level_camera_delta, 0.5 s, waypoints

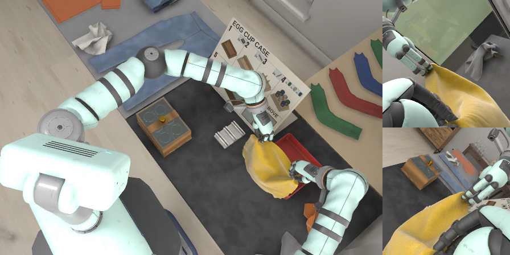R 316 964 296, -3 100 3, -60 -4 80, 0, tips 13 36 102, 18 46 104, 3 45 104. L 216 963 429, 1 100 -3, -62 3 79, 0, tips 12 -37 102, 16 -48 105, 3 -46 104. Base. Camera 1228, 0 90 43, 100 0 0

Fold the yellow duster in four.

R515500511500500499500t501511495i499492497m500499500 L515500511501500499500t503489495i500512495m500503499
